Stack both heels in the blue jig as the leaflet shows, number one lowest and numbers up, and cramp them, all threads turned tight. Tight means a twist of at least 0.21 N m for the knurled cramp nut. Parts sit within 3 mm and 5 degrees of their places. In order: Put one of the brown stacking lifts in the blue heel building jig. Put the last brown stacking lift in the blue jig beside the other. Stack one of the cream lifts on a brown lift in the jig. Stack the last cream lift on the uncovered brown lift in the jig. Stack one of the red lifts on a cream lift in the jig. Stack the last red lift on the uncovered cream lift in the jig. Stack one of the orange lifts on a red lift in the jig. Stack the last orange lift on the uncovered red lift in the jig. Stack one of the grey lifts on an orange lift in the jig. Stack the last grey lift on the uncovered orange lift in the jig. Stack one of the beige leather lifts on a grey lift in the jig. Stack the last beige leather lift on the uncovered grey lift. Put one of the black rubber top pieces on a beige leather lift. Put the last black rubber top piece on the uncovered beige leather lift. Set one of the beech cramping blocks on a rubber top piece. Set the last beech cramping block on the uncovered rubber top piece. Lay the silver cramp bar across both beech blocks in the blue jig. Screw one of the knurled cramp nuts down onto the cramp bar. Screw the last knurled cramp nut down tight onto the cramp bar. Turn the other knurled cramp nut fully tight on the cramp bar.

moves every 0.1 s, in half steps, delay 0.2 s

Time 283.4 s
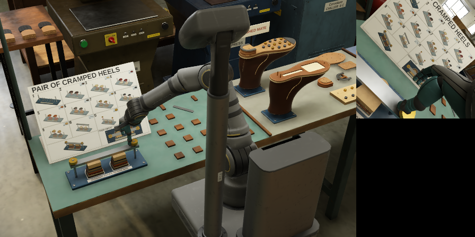C535 R446758583500600500455500589055t522503604i518570606m503571605e524669541

R540502504t488504501
R536502489t488497501
R523502477t486493501
R512502470t489489500
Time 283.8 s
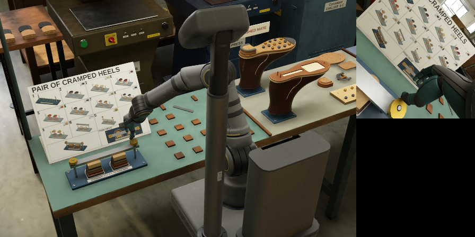C535 R451758585500600500455500589038t518519603i518570606m503571605e527667538

R497502470t493487500
R486500474t498489500
R477500484t501493500
R473500493t504496500
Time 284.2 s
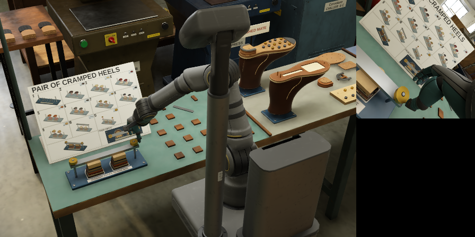C535 R453758580500600500455500589048t505509604i518570606m503571605e527666536

R474500505t505499500
R475500516t507502501
R481498526t508505501e493514527
R489500534t507509501
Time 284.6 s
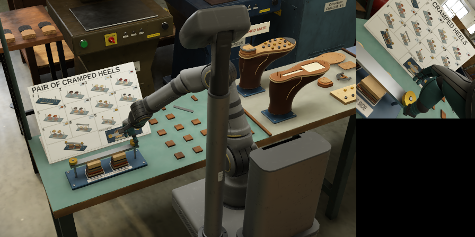C535 R448759579500600500454500589058t506500603i518570606m503571605e524668538

R504500538t503512500
R515500537t499514500
R517498538t495513500
R510498532t493510500
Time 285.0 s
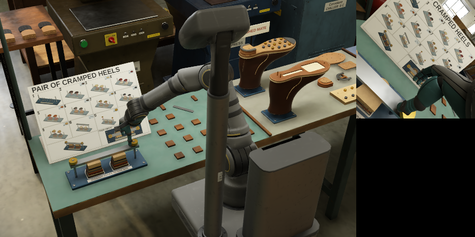C535 R446758583500600500455500589056t522502604i518570606m503571605e524669541

R492500492t491506500
R473500445t493499500
R488500429t496496500
R519500443t497494501
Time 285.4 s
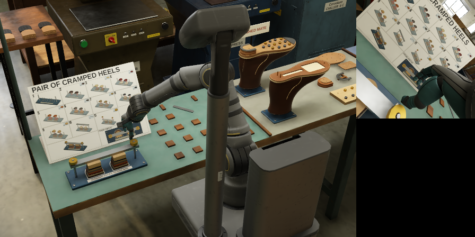C535 R446758585500600500455500589044t516514604i518570606m503571605e523670542

R548502467
R558504484t500498500
R543504495
hold
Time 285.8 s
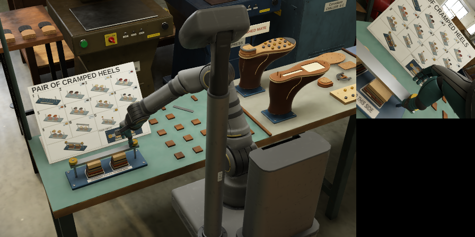C535 R449759575500600500455500589049t512508605i518570606m503571605e526666535

R506502502
hold
hold
R500496508
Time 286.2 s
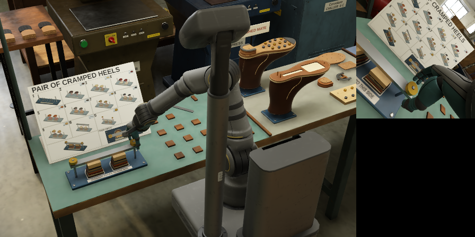C535 R453759575500600500455500589049t513508604i518570606m503571605e528665533

R496494514
R492494523
R487494526
R480496520
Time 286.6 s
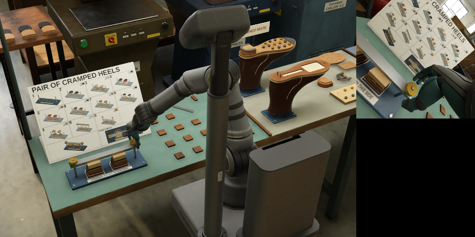C535 R453759576500600500455500589049t513508604i518570606m503571605e527666534

R477498510
R473498509
R473498518t503506501
R480498528t503509501
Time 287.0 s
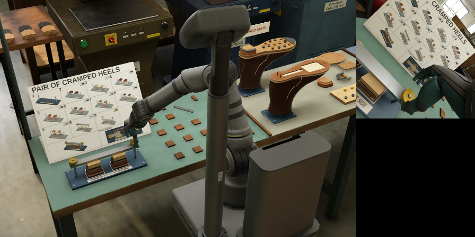C535 R450758579500600500455500589055t510502604i518570606m503571605e525667537

R491500535t501512500
R505500535t498514500
R518500534t494514500
R529500524t492510500
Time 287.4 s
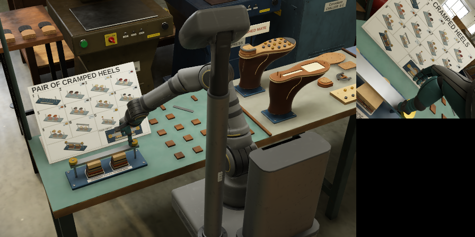C535 R446758582500600500455500589054t520504604i518570606m503571605e524669541

R535500515t490504500
R531500514t491499500
R527498513t497494500
R531498485t500493500
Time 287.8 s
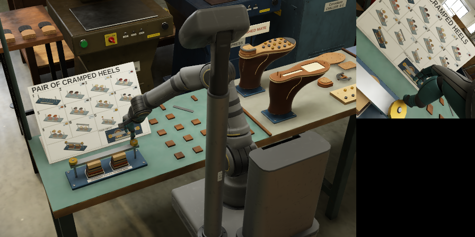C535 R450758586500600500455500589042t513516604i518570606m503571605e526668540

R532500449t502494500
R514502431t502496500
R492506438
R484506460
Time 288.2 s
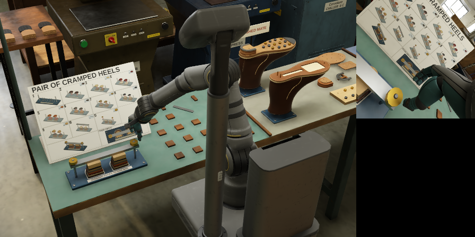C535 R455758582500600500455500589048t512510604i518570606m503571605e529665534

hold
hold
hold
hold
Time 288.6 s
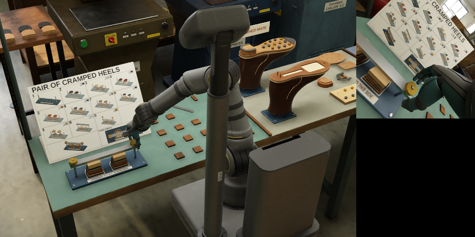C535 R453759575500600500455500589049t513508604i518570606m503571605e527665533

R501498502500502500500t500506500i500495500m500495500
R499498502500504500500
R499500502500504500500m500495500
R499500502500504500500t500504500i500495500m500495500
R501500502500506500500t500504500i500494500m500495500
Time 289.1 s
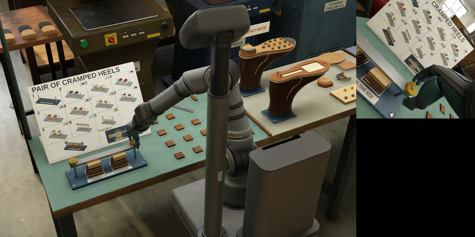C535 R453759575500600500456500590040t513513604i518566606m503566605e527665533

R502498501500508500500t500504500m500495500
R502498501500518500500t500504500i500494500m500495500e495504511
R500498500500530500500t500504500i500494500m500495500
R499500502500552500500t500504500i500499500m500495500
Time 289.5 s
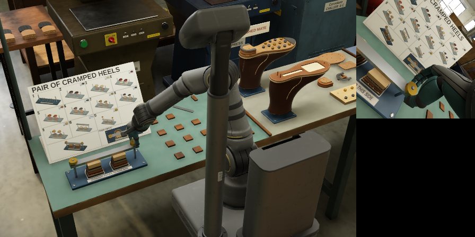C535 R453759575500600500461500592030t513517604i518560606m504560605e527666534

R500500500500570500500t500504500m500495500
R502500501500582500500t500499500m500495500
R502500501500586500500m500495500
R502500501500586500500t501505499i500495499m500499499
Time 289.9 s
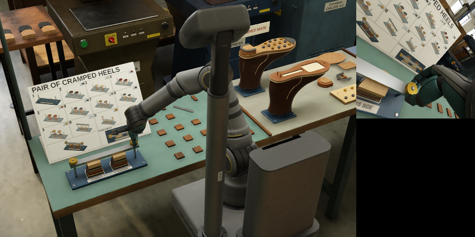C535 R453759575500600500499500600024t512520605i518559606m504555605e521669538

R500500500501586498500t501515497i499490498m500497499
R500500500501588498500t502522494i499486496m500495497
R500500500500588500500t503522493i499486496m500493497
R501500502500588500500t504522493i500485495m500492497e454548525
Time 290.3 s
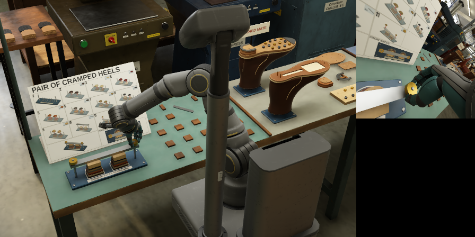C535 R453759575500600500550500587021t511521604i518557605m503554605e511675542

R501498502500586500500
R501498502500586500500i499485495
R501500502500586500500
R501500504500588500500e464546511
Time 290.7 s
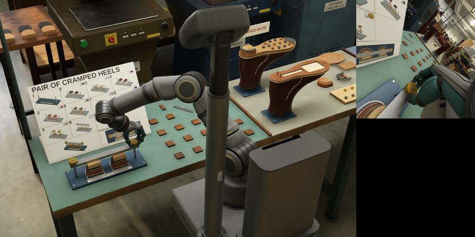C535 R453759574500600500587500548020t511521604i519556605m503553605e503684546

R501498504500582500500e467538502
R501498504500556500500
R501498502500528500500
hold
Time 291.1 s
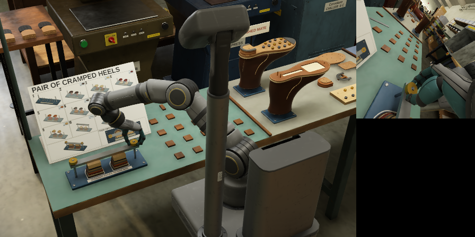C535 R453759574500600500600500502020t511521604i517556605m503553605e498690547

hold
hold
R503498505500498500500t503512497i500493498m501497498
R503498505500496500500t501500500i500499500m500499500e496496491
R503498503500492500500t500499500i500501500m500501500e495492486
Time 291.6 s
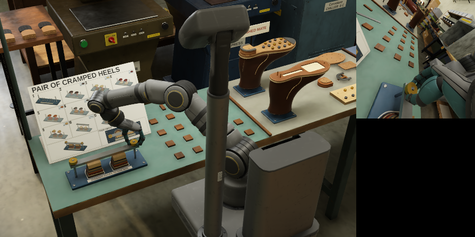C535 R453759574500600500600500498021t511521604i517556605m503553605e497691547

R501498502500490500500t500499500i500502500m500502500e498492485
R501500502500486500500t500499500i500502500m500502500
R501500502500476500500t500498500i500503500m500503500
R501500502499444502500t501493500i500508500m500510500
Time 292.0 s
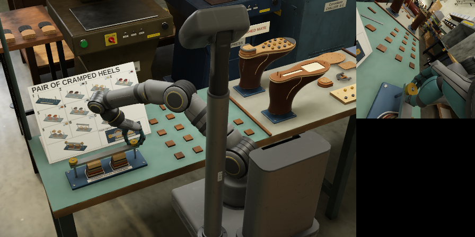C535 R453759575500600500600500504025t511519605i517558605m503555605e497690544

R502498501499408502500t502494500i500506500
R502498501500386500500t502496500
R502498501500376500500t501499500
R502498501500376500500
